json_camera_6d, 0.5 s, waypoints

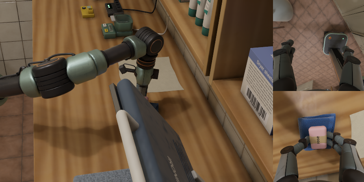R 13 33 1378, -11 79 60, 8 -59 80, 39, tips 0 -29 145, 12 27 147, -12 28 146. L -841 -225 1748, -3 80 60, 84 35 -42, 126, tips 0 75 145, 12 -74 147, -12 -74 147. Camera 917, 3 -80 -60
{"right": {"position": [0.013, 0.033, 1.378], "rotation": [-0.991, -0.133, 0.001, 0.081, -0.595, 0.800], "gripper": 0.039, "thumb": [0.000, -0.029, 0.145], "index": [0.012, 0.027, 0.147], "middle": [-0.012, 0.028, 0.146]}, "left": {"position": [-0.841, -0.225, 1.748], "rotation": [0.547, -0.489, 0.679, 0.837, 0.350, -0.421], "gripper": 0.126, "thumb": [0.000, 0.075, 0.145], "index": [0.012, -0.074, 0.147], "middle": [-0.012, -0.074, 0.147]}}

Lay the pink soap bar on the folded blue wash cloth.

{"right": {"position": [0.015, 0.054, 1.390], "rotation": [-0.991, -0.133, 0.000, 0.080, -0.595, 0.800], "gripper": 0.024, "thumb": [0.000, -0.015, 0.142], "index": [0.012, 0.017, 0.144], "middle": [-0.012, 0.018, 0.144]}, "left": {"position": [-0.840, -0.225, 1.747], "rotation": [0.547, -0.490, 0.679, 0.837, 0.350, -0.421], "gripper": 0.126, "thumb": [0.000, 0.075, 0.145], "index": [0.012, -0.074, 0.147], "middle": [-0.012, -0.074, 0.147]}}
